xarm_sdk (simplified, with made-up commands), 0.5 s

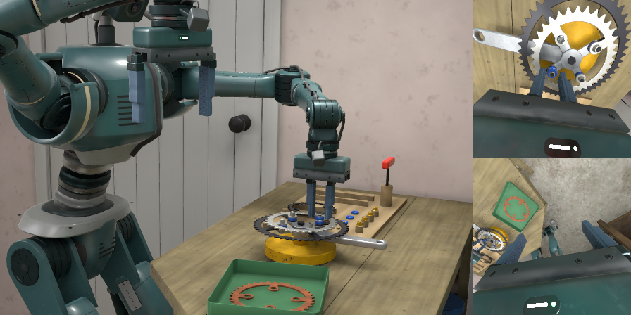R 436 -400 1206, 0 1 -100, -39 -92 0, 110. L 509 81 940, 0 0 -100, -100 0 0, 26. Base. Camera 945 -1261 1339, -42 89 -20, 90 43 1
right.set_servo_cartesian([435.9, -400.0, 1205.6, -179.8, 0.4, -22.7])
right.set_gripper_position(850)
left.set_servo_cartesian([509.1, 81.1, 940.4, 180.0, 0.1, -90.0])
left.set_gripper_position(202)
base.move(0.0, 0.0, 0.0)

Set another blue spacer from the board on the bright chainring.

right.set_servo_cartesian([435.8, -400.0, 1205.7, -179.8, 0.4, -22.7])
left.set_servo_cartesian([508.6, 153.6, 961.4, 180.1, 0.0, -90.0])
left.set_gripper_position(225)
